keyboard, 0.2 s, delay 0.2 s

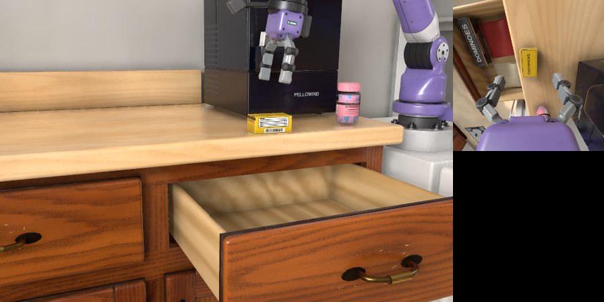R 83 52 788, -17 98 -5, -29 0 96, 82. Camera 1061, 0 22 98, 100 0 0

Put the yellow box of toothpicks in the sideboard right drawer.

> a2 f21
